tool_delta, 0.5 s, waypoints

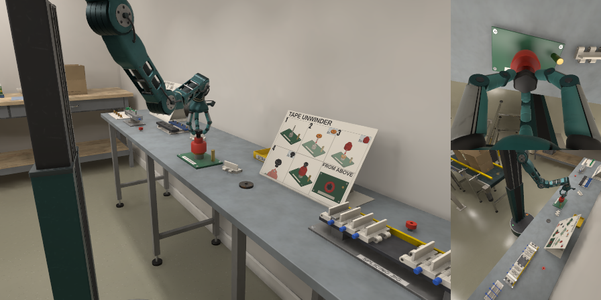R -126 370 1493, 0 100 -1, 23 -1 -97, 39, tips 0 -28 152, 23 13 152, -24 14 153. Base. Camera 517, 0 30 95, 100 0 0

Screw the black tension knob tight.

R499499500501500557485t500515494i484491492m520489491 B500500500
